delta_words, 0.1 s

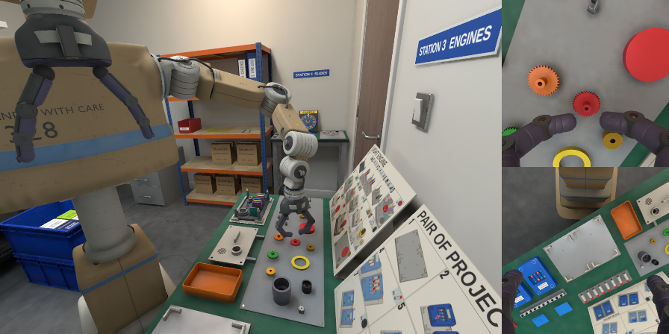R -227 59 319, 0 100 0, 75 0 66, 126, tips 0 -74 146, 0 74 147. L 112 474 620, 1 100 0, 97 -1 24, 21, tips 0 21 130, 0 -16 131. Base. Camera 1287, -2 34 94, 100 7 0

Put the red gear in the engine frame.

R right 0 tipaway 0 L down 2 tipaway 0 close 4t500496500i500500500 B500500500
